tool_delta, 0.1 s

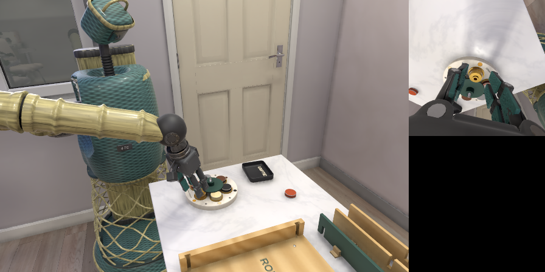R -59 500 694, 20 95 23, -76 0 65, 46. Camera 574, -2 43 90, 100 6 0

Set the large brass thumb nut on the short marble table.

R501500504500500500500
